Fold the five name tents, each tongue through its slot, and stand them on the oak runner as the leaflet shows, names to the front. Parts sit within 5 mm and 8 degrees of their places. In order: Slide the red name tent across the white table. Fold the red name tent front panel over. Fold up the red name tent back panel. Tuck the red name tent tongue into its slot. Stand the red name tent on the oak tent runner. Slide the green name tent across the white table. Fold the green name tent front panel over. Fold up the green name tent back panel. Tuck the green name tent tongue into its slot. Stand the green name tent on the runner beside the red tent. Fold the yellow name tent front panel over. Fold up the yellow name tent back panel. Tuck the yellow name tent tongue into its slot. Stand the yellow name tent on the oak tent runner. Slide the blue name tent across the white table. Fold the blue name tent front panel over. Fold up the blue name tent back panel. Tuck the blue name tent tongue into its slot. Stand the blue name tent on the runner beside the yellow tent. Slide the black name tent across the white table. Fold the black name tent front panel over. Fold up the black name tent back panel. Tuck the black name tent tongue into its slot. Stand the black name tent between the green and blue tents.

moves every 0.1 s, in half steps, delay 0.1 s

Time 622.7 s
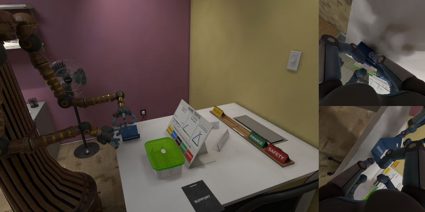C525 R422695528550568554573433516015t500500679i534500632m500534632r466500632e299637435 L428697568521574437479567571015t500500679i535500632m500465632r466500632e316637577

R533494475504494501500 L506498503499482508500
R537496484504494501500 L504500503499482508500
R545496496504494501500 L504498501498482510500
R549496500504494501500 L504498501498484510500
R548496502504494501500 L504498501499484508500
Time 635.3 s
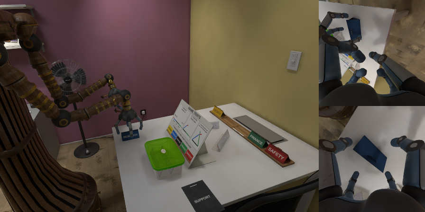C525 R438692551499600500595501530148t500415679i582500679m500583679r419500679e354629490 L415669604536580452416551521015t500500679i535500632m500465632r466500632e307639579

R498512498r501500500
R498512500t500506500i495500500m500496500r504500500
Rt500503500i501500500m500500499r498500500
R498500498t500502500
Rm500502500
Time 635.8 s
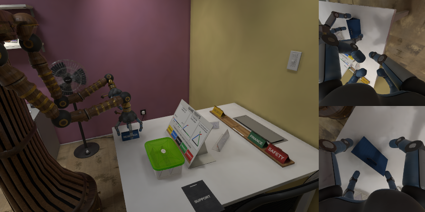C525 R438695551500600500595500530141t500419679i579500679m500579679r421500679e354629490 L415669604536580452416551521015t500500679i535500632m500465632r466500632e307639579

hold
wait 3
R500496498
hold
hold
hold
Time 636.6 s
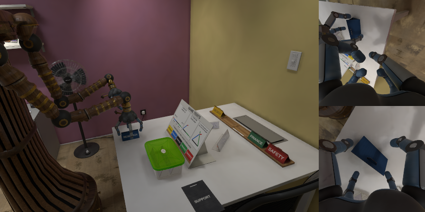C525 R438694551500600500595500530142t500419679i581500679m500581679r419500679e354629490 L415669604536580452416551521015t500500679i535500632m500465632r466500632e307639579

Rt500506500i496500500m500495500r505500500
hold
Ri496500500m500495500r505500500
Ri495500500m500495500r505500500
Rt500504500i495500500m500495500r505500500
Ri495500500
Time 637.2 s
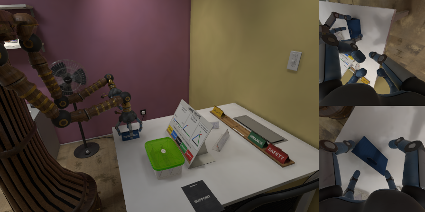C525 R438694551500600500595500530128t500426679i574500679m500574679r427500679e354629490 L415669604536580452416551521015t500500679i535500632m500465632r466500632e307639579

Rm500496500r504500500
Rt500503500i496500500m500494500r505500500
Rt500504500i495500500m500493500r505500500
Rt500505500m500493500r504500500
Rt500506500r503500500
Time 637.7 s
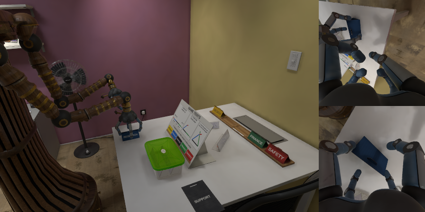C525 R438694551500600500595500530125t500427679i568500679m500572679r433500679e354629490 L415669604536580452416551521015t500500679i535500632m500465632r466500632e307639579

Rt500504500m500495500r501500500
Rt500503500i501500500r499500500
Ri502500500m500496500r498500500
Rt500502500i503500500r497500500
Rm500497500
Rr498500500
Rr499500500e497498508
Rt500504500i499500500m500494500r501500500e489498516
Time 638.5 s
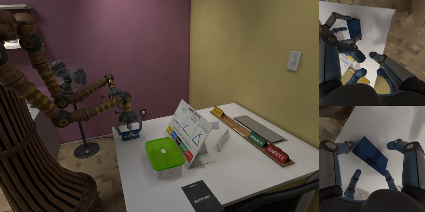C525 R438694551500600500595500530126t500427679i570500679m500573679r431500679e353629491 L415669604536580452416551521015t500500679i535500632m500465632r466500632e307639579

R498498498i497500499m500493499r503500499e486496524
Re483494529
Ri499500500m500494500r501500500e483492529
Ri501500501m500496500e485490530
Rt500503500i502500501m500497500r498500501e485490530
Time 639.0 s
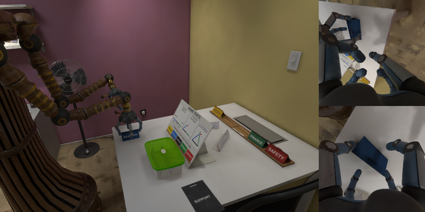C525 R438694551499600501595500530125t500427679i568500679m500572679r433500678e349628497 L415669604536580452416551521015t500500679i535500632m500465632r466500632e307639579

Ri502500500e484488532
Rt500502500r498500500e484486532
Rm500497500e486484534
Rt500503500m500496500r500500499e486484536
Rt500504500i498500500m500494500r503500500e485482538
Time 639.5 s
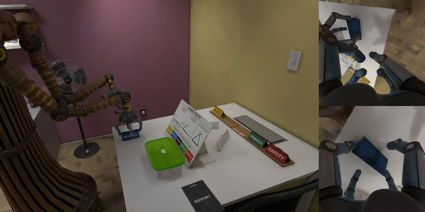C525 R438694551499600501595500530126t500427679i570500679m500573679r431500679e344624506 L415669604536580452416551521015t500500679i535500632m500465632r466500632e307639579

Rt500505500i496500500m500493500r504500500e485480540
Rt500505499i497500500r503500500e487478540
Rt500504500i499500500m500494500r499500500e487476540
Rt500502500i502500500m500495500e489472543
Rm500496500r497500500e490470545
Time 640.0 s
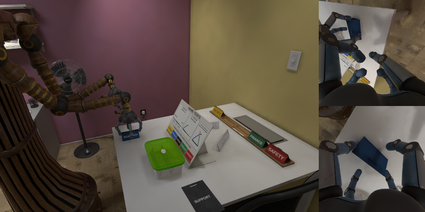C525 R438695551499600501595500530125t500428679i567500679m500572679r434500679e340619517 L415669604536580452416551521015t500500679i535500632m500465632r466500632e307639579

Ri503500500e490468545
Rm500497499r498500500e492464545
Re496462546
Rm500496500e498460544
Rt500503499i498500500m500494500r501500500e499458542
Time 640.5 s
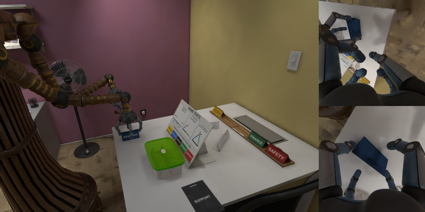C525 R438695551499600501595500530126t500427679i570500679m500573679r431500679e337609529 L415669604536580452416551521015t500500679i535500632m500465632r466500632e307639579

Rr502500500e503456543
Rt500504500e505454541
Rt500503500m500495500r501500500e505466529
Ri501500500m500496500r499500500
Rt500502500m500497500
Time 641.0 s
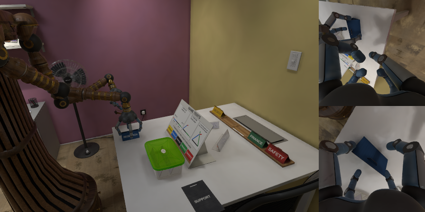C525 R438695551499600501595500530125t500427679i568500679m500572679r432500679e338600538 L415669604536580452416551521015t500500679i535500632m500465632r466500632e307639579

Ri502500500
Rm500497500r498500500
hold
R498484498r499500500
R498456498t500504500i498500500m500495500r502500500
R500430498500506498500i497500500m500493500r503500500e494472523
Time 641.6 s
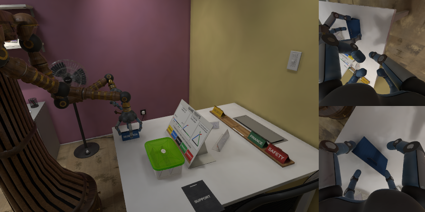C525 R438693551500600500595500530126t500427679i570500679m500573679r431500679e337600538 L415669604536580452416551521015t500500679i535500632m500465632r466500632e307639579

R498414498500520500500r503500500
R497408493500534500500i499500500m500495500r501500500
R493414483500546500500t500503500i501500500m500496500r499500500
R484432465500554502500i502500500m500497500
R475454443500556502500t500502500r498500500e486468522
